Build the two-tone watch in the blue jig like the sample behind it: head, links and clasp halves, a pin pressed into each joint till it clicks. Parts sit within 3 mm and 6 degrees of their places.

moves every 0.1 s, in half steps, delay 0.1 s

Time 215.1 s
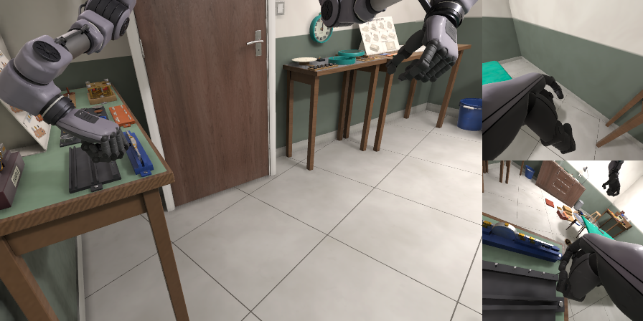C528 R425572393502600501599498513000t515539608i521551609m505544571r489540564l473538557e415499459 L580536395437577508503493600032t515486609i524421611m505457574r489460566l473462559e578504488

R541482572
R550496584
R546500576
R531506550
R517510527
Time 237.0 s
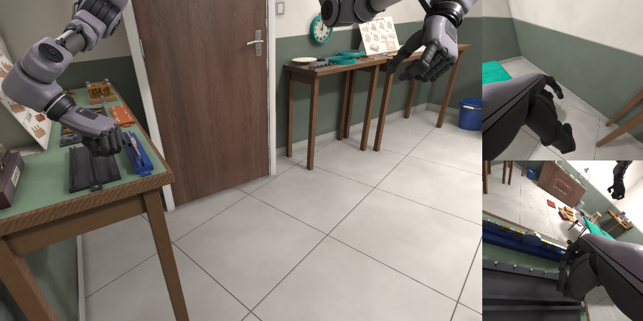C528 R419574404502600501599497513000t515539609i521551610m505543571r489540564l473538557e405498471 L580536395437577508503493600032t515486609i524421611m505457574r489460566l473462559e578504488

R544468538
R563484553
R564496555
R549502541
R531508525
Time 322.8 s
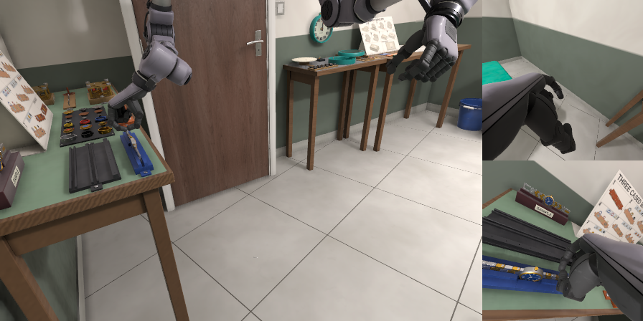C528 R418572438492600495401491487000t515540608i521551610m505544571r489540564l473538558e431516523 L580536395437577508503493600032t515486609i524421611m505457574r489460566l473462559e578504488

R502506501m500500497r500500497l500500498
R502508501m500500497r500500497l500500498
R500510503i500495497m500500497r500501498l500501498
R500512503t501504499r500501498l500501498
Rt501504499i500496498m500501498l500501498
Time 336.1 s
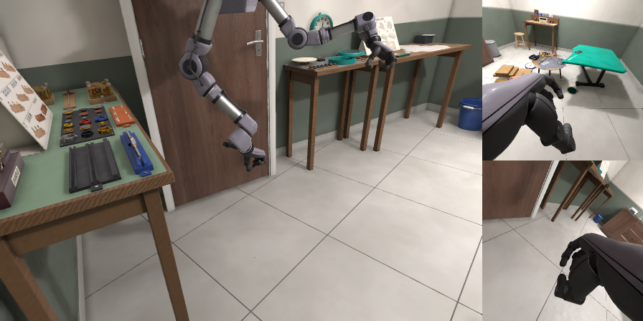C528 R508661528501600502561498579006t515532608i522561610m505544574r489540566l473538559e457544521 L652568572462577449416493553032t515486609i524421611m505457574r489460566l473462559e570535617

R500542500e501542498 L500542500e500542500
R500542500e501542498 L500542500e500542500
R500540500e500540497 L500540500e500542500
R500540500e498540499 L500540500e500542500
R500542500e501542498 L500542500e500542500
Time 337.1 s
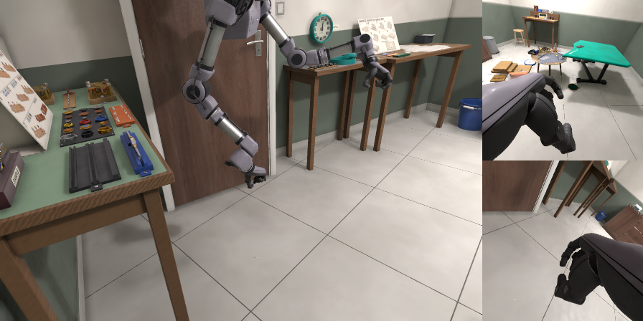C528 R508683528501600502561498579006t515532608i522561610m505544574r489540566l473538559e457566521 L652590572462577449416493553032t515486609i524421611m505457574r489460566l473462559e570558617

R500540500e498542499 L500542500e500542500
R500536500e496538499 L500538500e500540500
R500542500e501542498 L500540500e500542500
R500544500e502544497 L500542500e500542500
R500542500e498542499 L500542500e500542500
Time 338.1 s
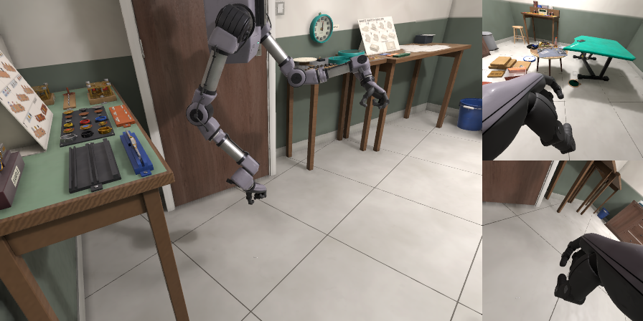C528 R508706528501600502561498579006t515532608i522561610m505544574r489540566l473538559e457589521 L652613572462577449416493553032t515486609i524421611m505457574r489460566l473462559e570580617

R500538500e498540499 L500538500e500540500
R500538500e498540499 L500540500e500540500
R500540500e501540498 L500542500e500542500
R500542500e501542498 L500542500e500542500
R500542500e501542498 L500540500e500542500
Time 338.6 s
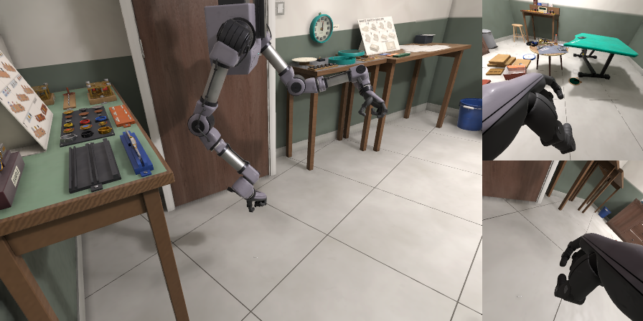C528 R508717528500600502561498579006t515532608i522561610m505544574r489540566l473538559e457600521 L652624572462577449416493553032t515486609i524421611m505457574r489460566l473462559e570591617

R500538500e497540500 L500536500e500542500
R500532500e492538501 L500532500e500542500
R500526500e489532502 L500526500e500538500
R499520502e494524501 L500520500e500526500
R499514502e500514500 L500514500e500514500
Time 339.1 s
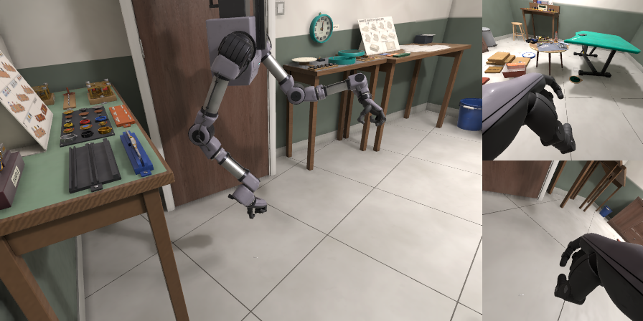C528 R508726527500600502561498579006t515532608i522561610m505544574r489540566l473538559e456610522 L652634572462577450416493553032t515486609i524421611m505457574r489460566l473462559e570602617

R503506500501500498500
hold
hold
hold
hold
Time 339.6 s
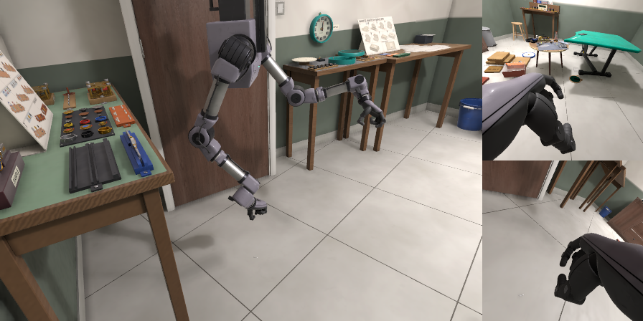C528 R508728528501600503561497579006t515532608i522561610m505544574r489540566l473538559e456612521 L652635572462577450416493553032t515486609i524421611m505457574r489460566l473462559e570604617

R499502502 L500502500
R500510500e499508502 L500508500e500508500
R500520500e500520500 L500520500e500520500
R500530500e499530502 L500530500e500532500
R498538499e500538500 L500540500e500538500
R500548500e506544499 L500548500e500542500
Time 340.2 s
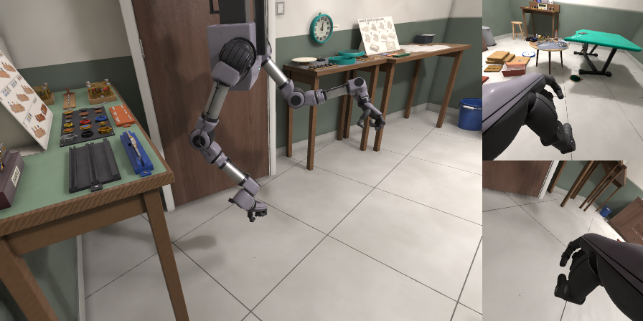C528 R508732528501600503561497579006t515532608i522561610m505544574r489540566l473538559e456616521 L652639572462577450416493553032t515486609i524421611m505457574r489460566l473462559e570608617

R500552500e511546498 L500552500e500542500
R500546500e506544499 L500546500e500542500
R500542500e500542500 L500542500e500542500
R500540500e499542502 L500540500e500542500
R500542500e499542502 L500542500e500542500
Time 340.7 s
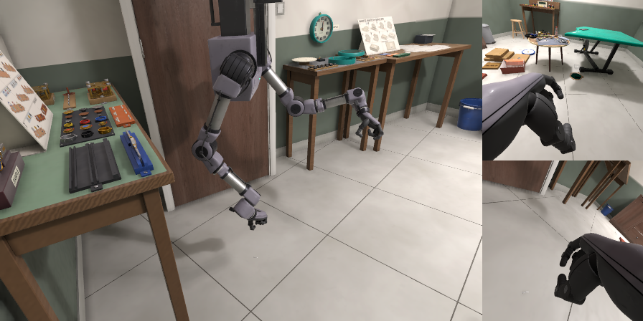C528 R508745528501600503561497579006t515532608i522561610m505544574r489540566l473538559e457628521 L652652572462577449416493553032t515486609i524421611m505457574r489460566l473462559e570619617

R500542500e499542502 L500542500e500544500
R500542500e500542500 L500542500e500542500
R499544502e502542501 L500544500e500542500
R500542500e502542501 L500544500e500542500
R500542500e500542500 L500544500e500544500
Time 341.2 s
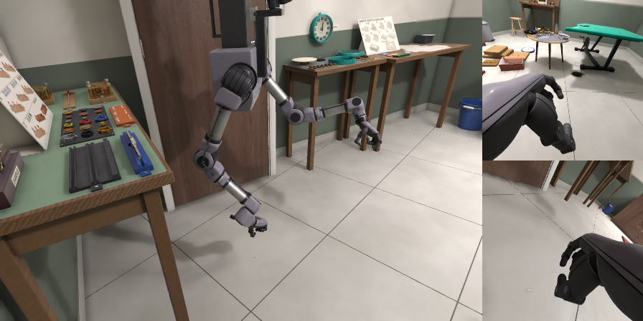C528 R508757528501600503561497579006t515532608i522561610m505544574r489540566l473538559e457640521 L652664572462577450416493553032t515486609i524421611m505457574r489460566l473462559e570631617

R500542500e500542500 L500540500e500542500
R500540500e499540502 L500538500e500540500
R500540500e499542502 L500540500e500542500
R500540500e499542502 L500542500e500542500
R500542500e500542500 L500542500e500542500
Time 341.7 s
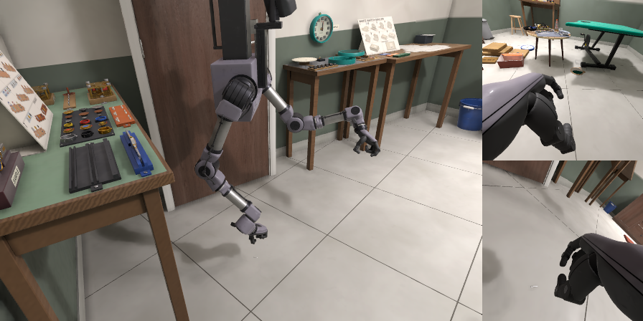C528 R508768528501600503561497579006t515532608i522561610m505544574r489540566l473538559e457651521 L652675572462577450416493553032t515486609i524421611m505457574r489460566l473462559e570642617

R500542500e500542500 L500540500e500542500
R500536500e493540502 L500534500e500542500
R500524500e489530505 L500524500e500536500
R500514500e493518502 L500514500e500522500
hold
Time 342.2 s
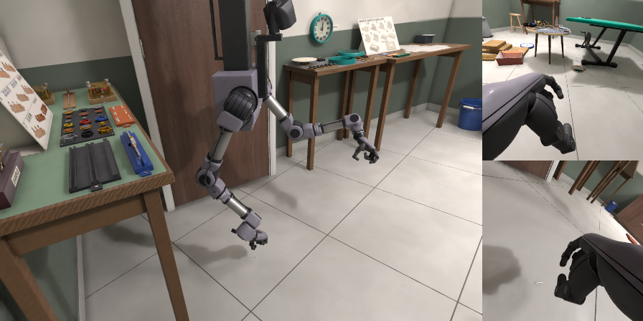C528 R508778528501600503561497579006t515532608i522561610m505544574r489540566l473538559e456661521 L652685572461577450416493553032t515486609i524421611m505457574r489460566l473462559e570653617

hold
L500502500
hold
hold
B502503496
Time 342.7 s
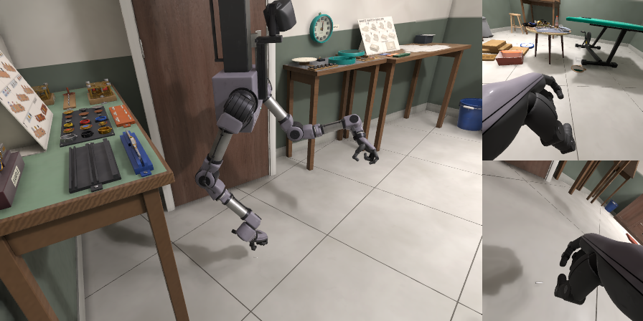C528 R508778528501600503561497579006t515532608i522561610m505544574r489540566l473538559e456662521 L652685572462577450416493553032t515486609i524421611m505457574r489460566l473462559e570654617

B506512485
B513525469
B520536453
B525545442
B529551435
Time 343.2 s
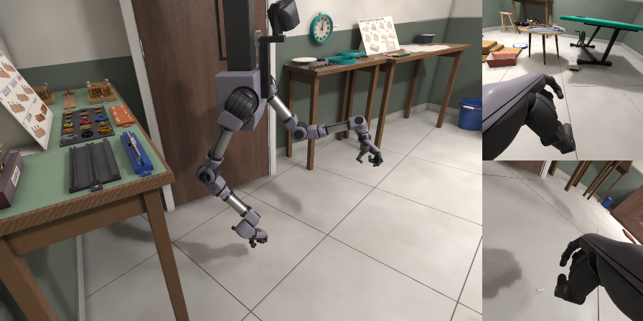C528 R509778534501600503567497574006t515532608i522561610m505544574r489540566l473538559e458662533 L656686566457577453420492560032t515486609i524421611m505457574r489460566l473462559e580654619

R506500502 B530552433
B529550434
B526545441
B520536453
B514525468
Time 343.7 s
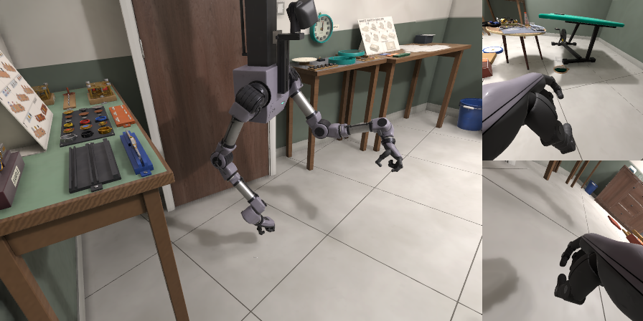C528 R523778556502600502583497556006t515532608i522561610m505544574r489540566l473538559e471662566 L673685551447577465437492577032t515486609i524421611m505457574r489460566l473462559e610654620

B506511485
hold
hold
hold
hold
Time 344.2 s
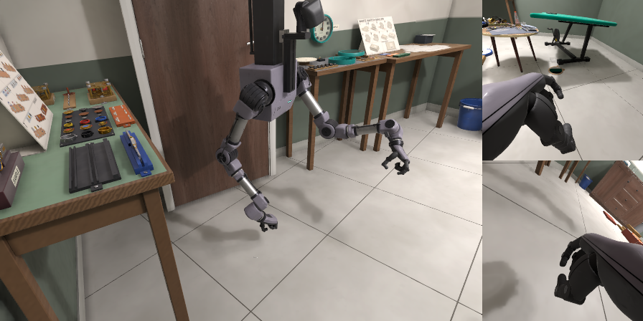C528 R525778559502600502586497551006t515532608i522561610m505544574r489540566l473538559e475662573 L675685546445577468442493581032t515486609i524421611m505457574r489460566l473462559e617654619

hold
hold
hold
hold
R497502498
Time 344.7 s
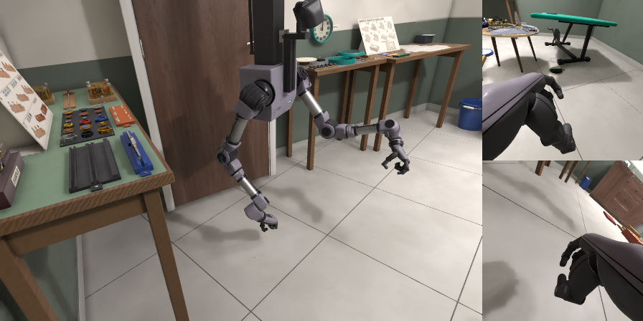C528 R526778559502600502586497551006t515532608i522561610m505544574r489540566l473538559e475662573 L676685546445577468442493581032t515486609i524421611m505457574r489460566l473462559e617654619

R502510501e500510500 L502510501e500510500
R503520502e499520502 L503520502e500522500
R502520501e499522502 L502522501e500524500
R497510500
hold
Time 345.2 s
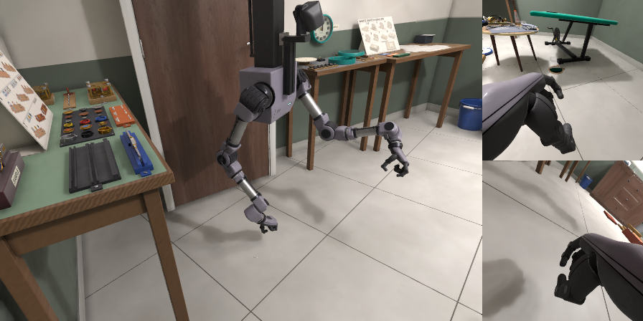C528 R526782559502600502586497551006t515532608i522561610m505544574r489540566l473538559e475666573 L676689547445577468442493581032t515486609i524421611m505457574r489460566l473462559e617658619

hold
hold
R503502500
hold
R502500497500504500500
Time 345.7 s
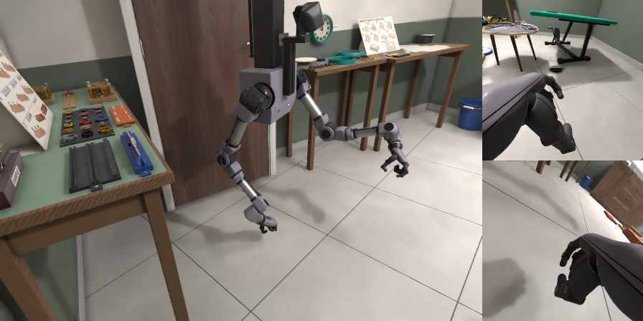C528 R526782559502600502586497551006t515532608i522561610m505544574r489540566l473538559e475666573 L676689546445577468442493581032t515486609i524421611m505457574r489460566l473462559e617658619

R510500493500512497500
R519500484499526494500
R529500474499540494500
R533500465500552493500
R536498452500566490500
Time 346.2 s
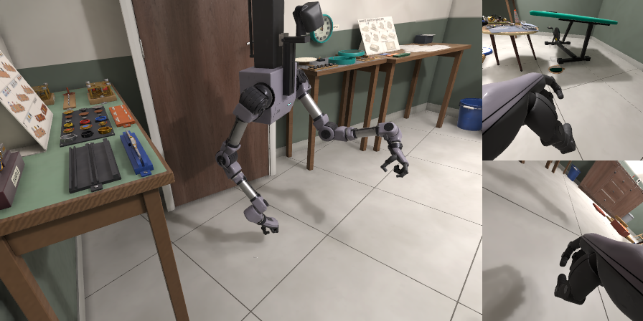C528 R530782556505600501594495534006t515532608i522561610m505544574r489540566l473538559e475666573 L676689546445577468442493581032t515486609i524421611m505457574r489460566l473462559e617658619

R529498440502578491500
R517498433503586490500
R502498427504594491500
R483498425508598493500
R467500431506602495500
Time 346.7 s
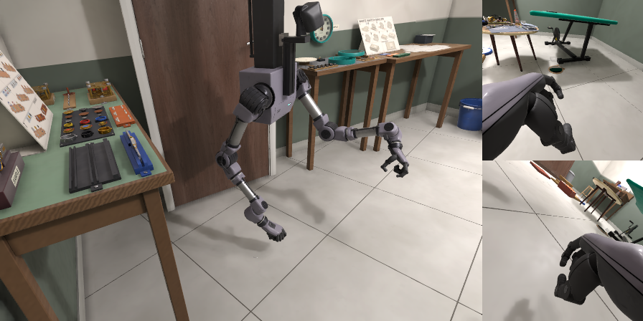C528 R536782540513599497592487462006t515532608i522561610m505544574r489540566l473538559e475666572 L676689546445577468442493581032t515486609i524421611m505457574r489460566l473462559e617658619

R449502441507604498500
R434506454508604499500
R424508472509594502500
R422506488509588504500
R424506502508578506500
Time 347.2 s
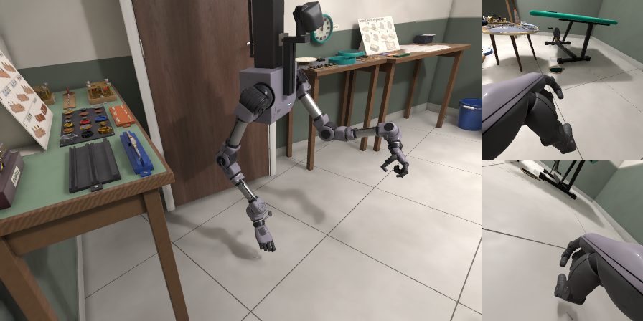C528 R522783525511599494523491403006t515532608i522561610m505544574r489540566l473538559e474666571 L676689546445577468442493581032t515486609i524421611m505457574r489460566l473462559e617658619

R432506512507568508500
R445504517506556509500
R457502518506544509500
R471500513504530505500
R482500507502516504500
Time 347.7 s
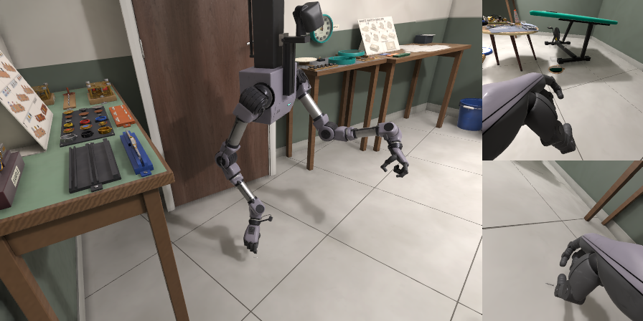C528 R505784527501600496465497406006t515532608i522561610m505544574r489540566l473538559e474666571 L676689546445577468442493581032t515486609i524421611m505457574r489460566l473462559e617658619

hold
hold
hold
R502514501
R502528501501502498500
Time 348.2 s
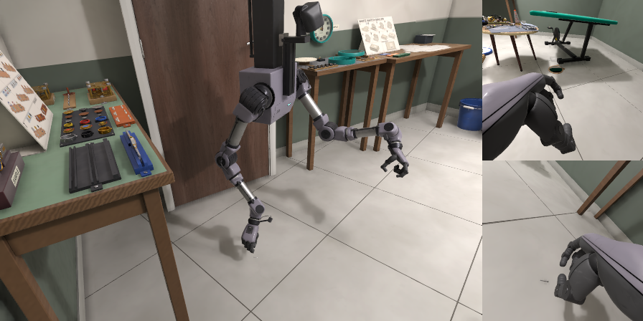C528 R503784528499600497458497409006t515532608i522561610m505544574r489540566l473538559e474666570 L676689546445577468442493581032t515486609i524421611m505457574r489460566l473462559e617658619

R502534501
R502534501500502500500
R502532501500502500500
R500530503500502500500
R499518502500502500500
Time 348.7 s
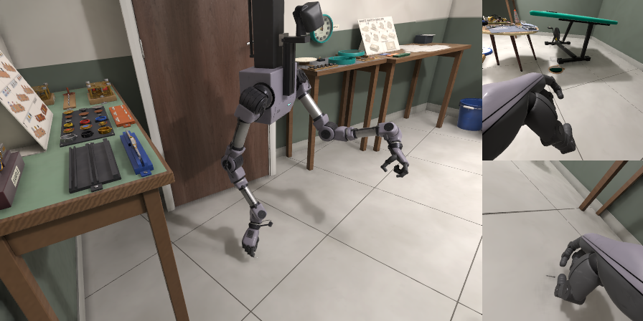C528 R503793529500600497457498410006t515532608i522561610m505544574r489540566l473538559e483670567 L676689546445577468442493581032t515486609i524421611m505457574r489460566l473462559e617658619

hold
hold
hold
hold
hold
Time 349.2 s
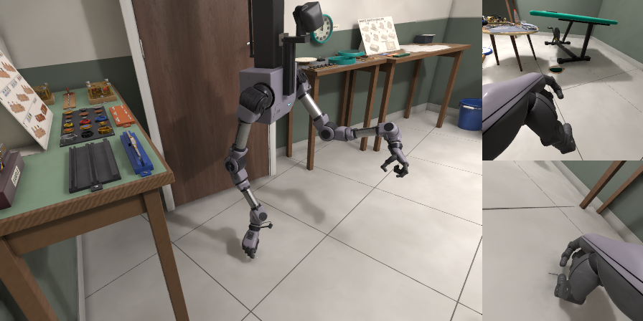C528 R503795529500600497456498410006t515532608i522561610m505544574r489540566l473538559e486671566 L675689546445577468442493581032t515486609i524421611m505457574r489460566l473462559e617658619

hold
R501510498
R501518498500502500500
R503518500
R503514500
R502512501
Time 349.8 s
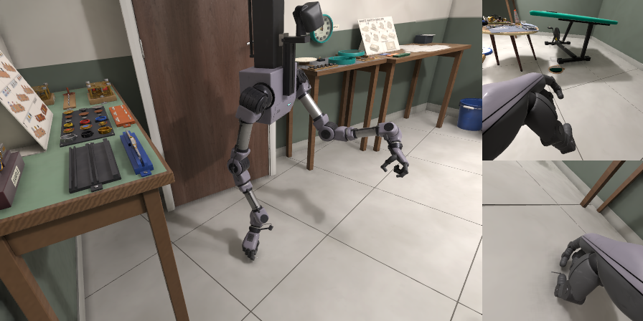C528 R503798529500600497455498411006t515532608i522561610m505544574r489540566l473538559e490673564 L676689546445577468442493581032t515486609i524421611m505457574r489460566l473462559e617658619

R499510502
hold
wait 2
R500500500
hold
R500502500
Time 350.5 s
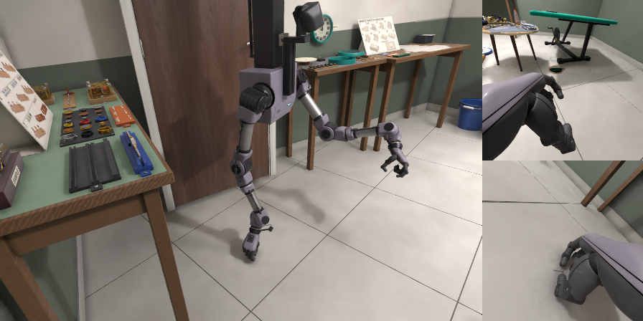C528 R503800529500600497455498411006t515532608i522561610m505544574r489540566l473538559e493674562 L676689546445577468442493581032t515486609i524421611m505457574r489460566l473462559e617658619

R500504500
hold
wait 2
R500502500
R501504498t500501500
hold
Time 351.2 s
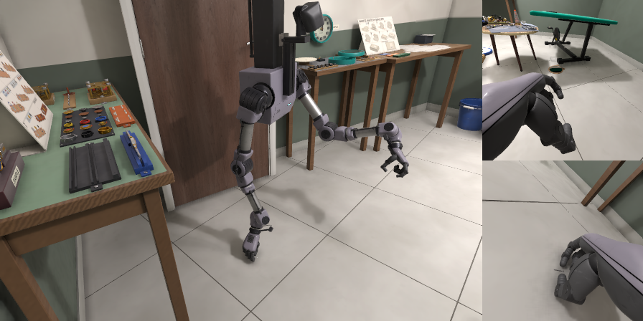C528 R503800529500600497455498411006t515532608i522561610m505544574r489540566l473538559e494674562 L676689546445577468442493581032t515486609i524421611m505457574r489460566l473462559e617658619

Rt501501501
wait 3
R501502498i500498500
Rt500504501i499495500
R501502498499500502500
Ri499495500
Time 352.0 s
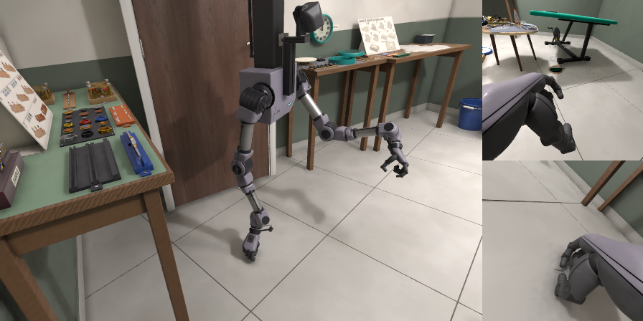C528 R503800529500600497455498411003t515533608i522558610m505544574r489540566l473538559e494674562 L676689546445577468442493581032t515486609i524421611m505457574r489460566l473462559e617658619

Ri499495500
Rt501503500i500495500
Ri500495500
R498502496t501503501
Rt500503501
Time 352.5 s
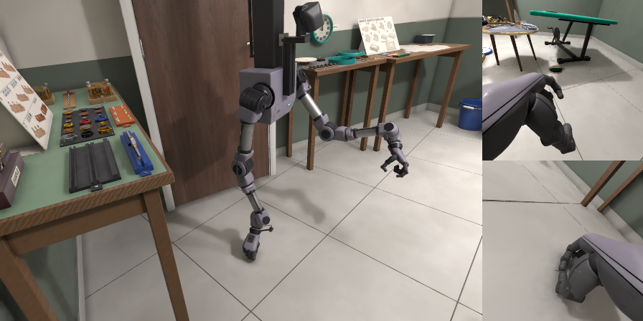C528 R503800529500600497455497411000t516537608i521550609m505544574r489540566l473538559e495674562 L675689546445577468442493581032t515486609i524421611m505457574r489460566l473462559e617658619

Rt500504500
Rt500504500
Rt500504500
hold
Rt501500500i500499499
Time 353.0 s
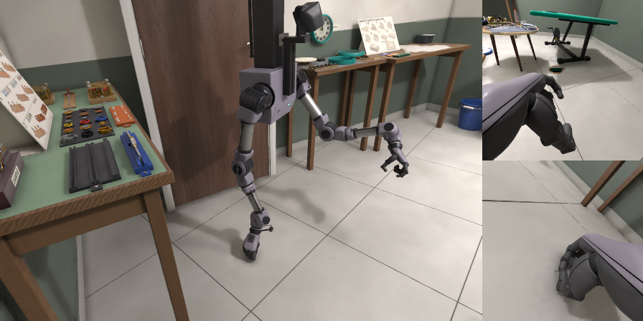C528 R503800529500600497455497411000t515540608i521550609m505544574r489540566l473538559e495674562 L676689546445577468442493581032t515486609i524421611m505457574r489460566l473462559e617658619

Rt501502499i500496498m500500498r500500498l500500499
Rm500500497r500500497l500500497
Rm500500497r500500497
Rt501503499m500500497r500500497l500500497
Rm500500497r500500497l500500498
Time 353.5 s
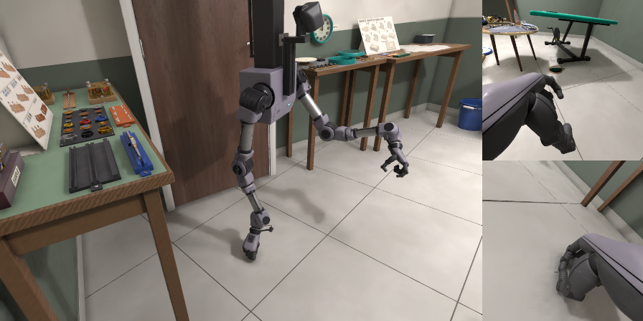C528 R503800529500600497455497411000t515540608i521549609m505544571r489540563l473538557e495674562 L676689546445577468442493581032t515486609i524421611m505457574r489460566l473462559e617658619

hold
Rm500500497r500500497l500501498
hold
Rm500500497r500501498l500501498
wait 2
R500494500r500501499l500501499
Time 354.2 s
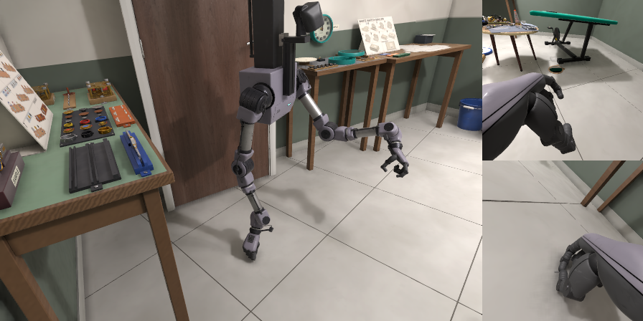C528 R503800529500600497455497411000t515540608i521549609m505544565r488541558l473539553e495674562 L676689546445577468442493581032t515486609i524421611m505457574r489460566l473462559e617658619

R500488500
R497486500
R497484500
R500484500
R500484500
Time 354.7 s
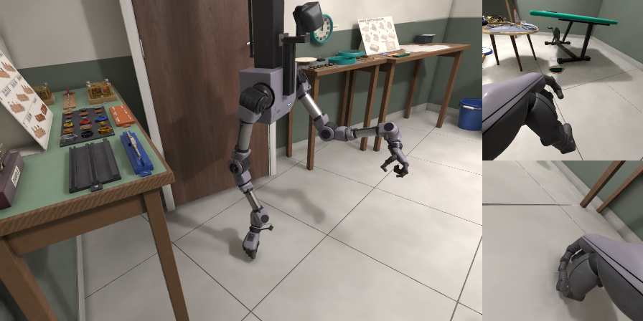C528 R503797529500600497455497411000t515540608i521549609m505544565r488542557l472540552e490673564 L675689546445577468442493581032t515486609i524421611m505457574r489460566l473462559e617658619

R502484501
R500484500
R500484500
R500486500
R500490500
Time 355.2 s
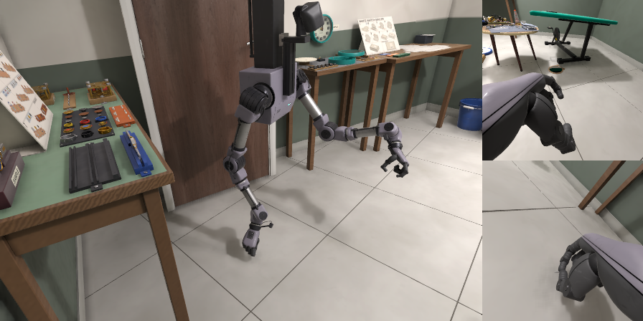C528 R503793529500600497455497411000t515540608i521549609m505544565r488542557l472540552e484671567 L676689546445577468442493581032t515486609i524421611m505457574r489460566l473462559e617658619

hold
hold
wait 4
R500498500 L500498500
R500490500e498490499 L500490500e500492500
R500480500e498480499 L500480500e500480500
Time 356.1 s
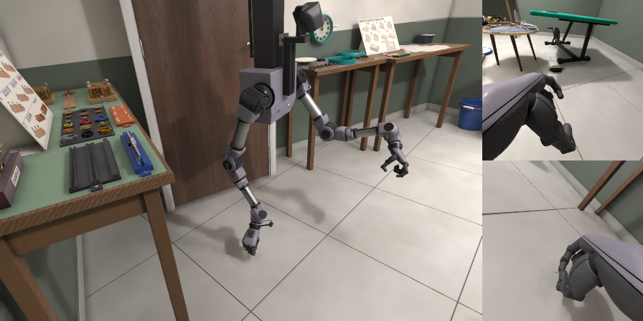C528 R503791529500600497455497411000t515540608i521549609m505544565r488542557l472540552e482670568 L676689546445577468442493581032t515486609i524421611m505457574r489460566l473462559e617658619

R500470500e501468498 L500470500e500468500
R500460500e498460499 L500460500e500462500
R500452500e493456502 L500452500e500458500
R497448500e488452503 L500448500e501456498
R497454500e494456501 L500454500e500458500
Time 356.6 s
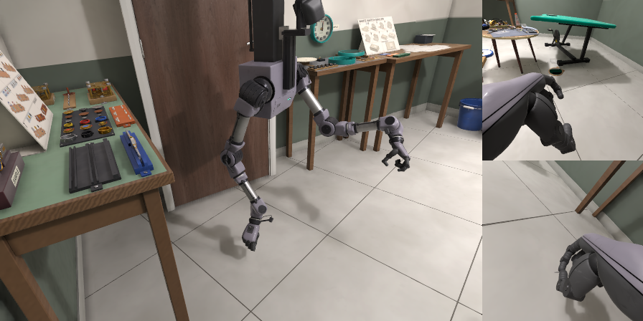C528 R503782529500600497455497411000t515540608i521549609m505544565r488542557l472540552e481661568 L676679546445577468442493581032t515486609i524421611m505457574r489460566l473462559e617649619

R500458500e500458500 L500458500e500458500
R503460500e501458498 L500460500e500458500
R503458500e500458500 L500458500e500460500
R500460500e501460498 L500460500e500458500
R500460500e501458498 L500458500e500458500
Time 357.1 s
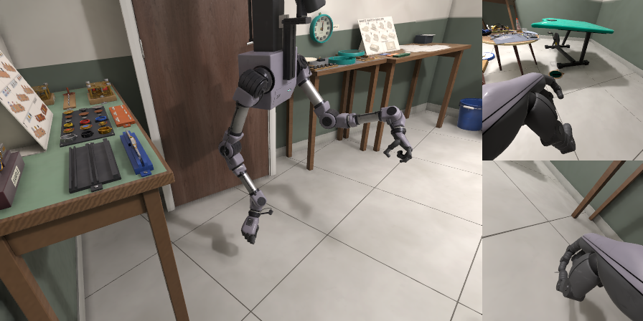C528 R503770529500600497455497411000t515540608i521549609m505544565r488542557l472540552e481649568 L676667546445577468442493581032t515486609i524421611m505457574r489460566l473462559e617638619

R500462500e501460498 L500462500e500460500
R500458500e498458499 L500458500e500460500
R500458500e497458500 L500458500e500458500
R500460500e501460498 L500460500e500458500
R500462500e501460498 L500462500e500460500
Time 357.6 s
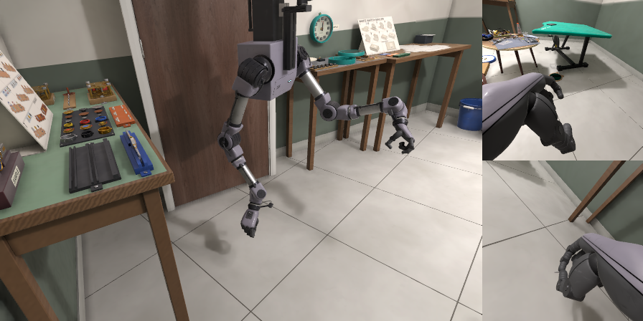C528 R503759529500600497455497411000t515540608i521549609m505544565r488542557l472540552e480638568 L676656546445577468442493581032t515486609i524421611m505457574r489460566l473462559e617627619

R500462500e500460500 L500462500e500460500
R500458500e497458500 L500458500e500460500
R500460500e501460498 L500462500e500460500
R500460500e501458498 L500460500e500458500
R500460500e501458498 L500458500e500458500
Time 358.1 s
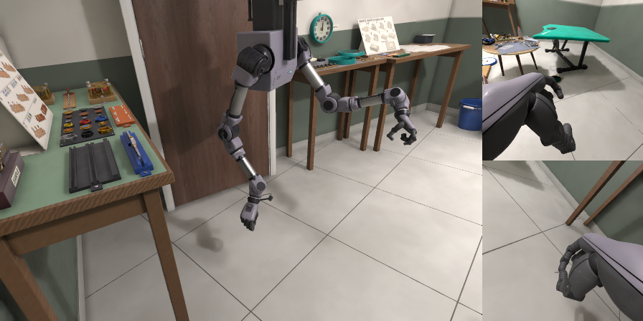C528 R503748529500600497455497411000t515540608i521549609m505544565r488542557l472540552e481627568 L676645546445577468442493581032t515486609i524421611m505457574r489460566l473462559e617616619

R500460500e501460498 L500460500e500460500
R500464500e505460496 L500466500e499458502
R500476500e513468492 L500476500e499464502
R500486500e509482494 L500486500e499478502
hold
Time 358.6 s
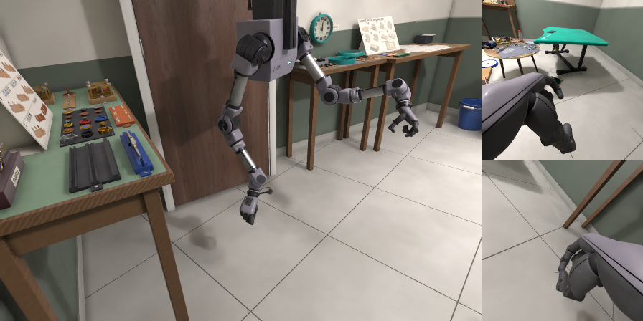C528 R503739529500600497455497411000t515540608i521549609m505544565r488542557l472540552e482617568 L675636546445577468442493581032t515486609i524421611m505457574r489460566l473462559e617605619

hold
hold
hold
hold
R512502501501498496500
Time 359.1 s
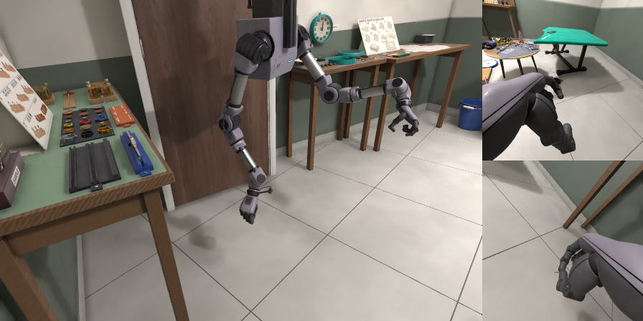C528 R503738529500600497455497411000t515540608i521549609m505544565r488542557l472540552e483616568 L675635546445577468442493581032t515486609i524421611m505457574r489460566l473462559e617604619

R522504504503494490500
R537506507506488482500
R548508508508484476500
R563506512508482469500
R575502516509478464500
